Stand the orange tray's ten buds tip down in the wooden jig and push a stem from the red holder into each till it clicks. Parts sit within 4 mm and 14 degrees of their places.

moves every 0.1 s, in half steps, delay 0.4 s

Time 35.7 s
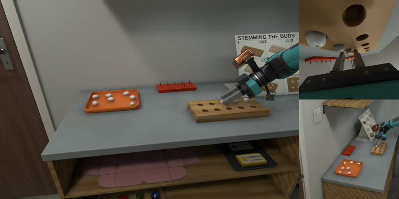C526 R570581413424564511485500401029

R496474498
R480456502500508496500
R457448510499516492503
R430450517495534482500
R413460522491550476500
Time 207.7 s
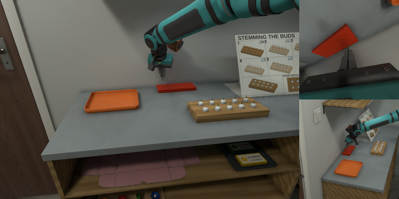C526 R514570468513586549403500526001

R561484377498492500500
R563488378498490500500
R562494378498490500500
R562500379500492500500
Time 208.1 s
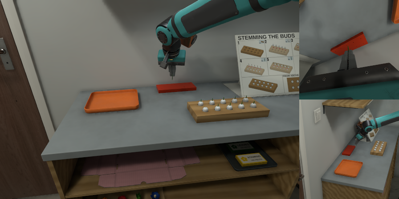C526 R526563444510586550402500520001

R561508378500492500500
R560518382500492500500
R554530393498492500500
R546542410498494500500
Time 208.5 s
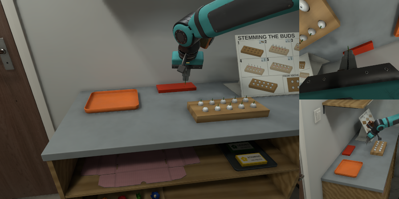C526 R536562425507586550401500515001

R531542442
R517536467
R506520487
hold
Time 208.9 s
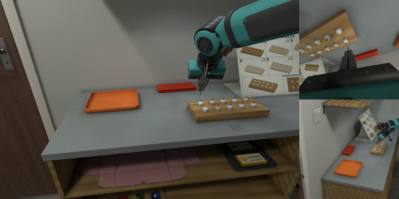C526 R546566404505586551401499510001

R501500498
hold
hold
R502502499
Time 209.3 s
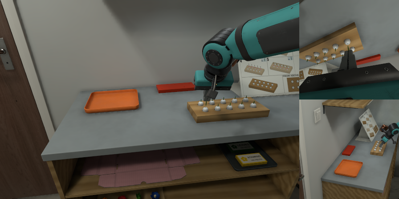C526 R549572399504586551400500509001

R502506499
R502508499
R500508500
R501510498
R501510498
R501512498
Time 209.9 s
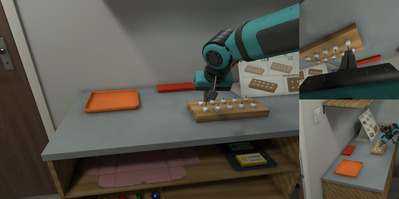C526 R549573399505586550400500509001

R500512500
R500512500
R502512501
R502510499
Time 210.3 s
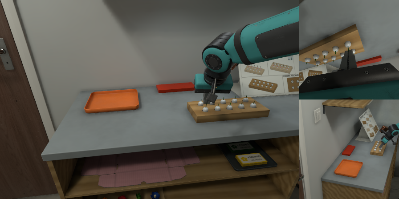C526 R549575399505586550400500509001

R501510498
R501508498
R501506498
R501506498
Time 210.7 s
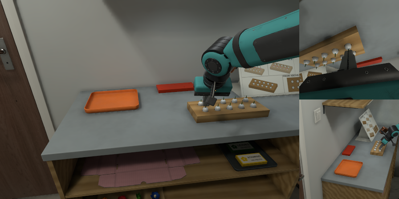C526 R549578399505586550400500509001

R501504498
R501500498
R502494499
R502490499
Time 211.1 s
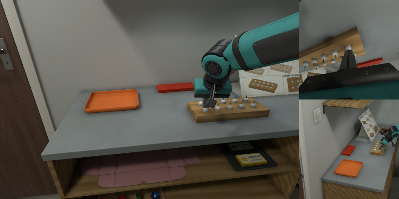C526 R549579399504586551400500509001

R502488499
R501490498
hold
hold
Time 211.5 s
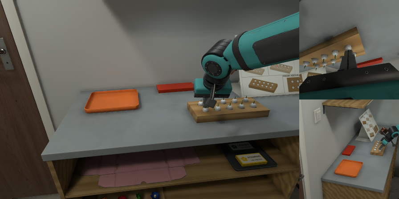C526 R549579399504586551400500509001

hold
R501502498
R501506498
hold
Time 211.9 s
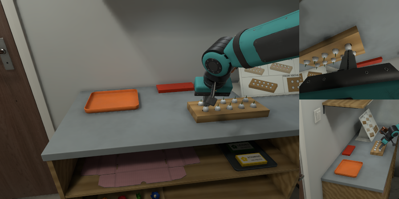C526 R549577399505586550400500509001

R500502500500500500513
hold
hold
hold
hold
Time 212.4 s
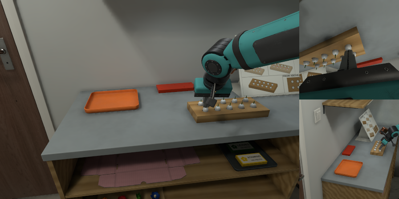C526 R549578399505586550400500509001

R501488498
R501472498
R501450498494500500500
R501430498485500500526
R501414498479500502500
R501408498476500504500
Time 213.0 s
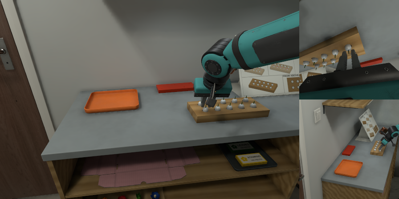C526 R549578399505586550400500509014

R503422499480500502500
R501446498487500502500
R501472498494500500500
hold
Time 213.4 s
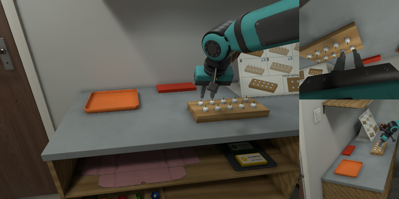C526 R549565399504591542400500509040

hold
hold
hold
hold
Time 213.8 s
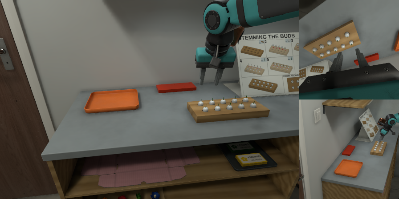C526 R549556399503594535400500509040

hold
hold
hold
hold
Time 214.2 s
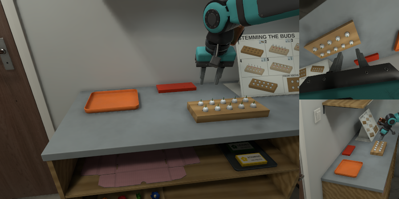C526 R549556399503594535400500509040

hold
hold
hold
hold
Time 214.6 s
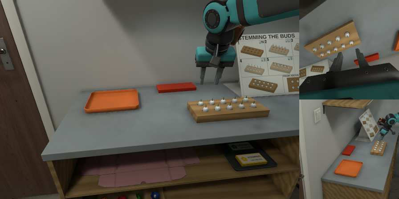C526 R549556399503594535400500509040

done
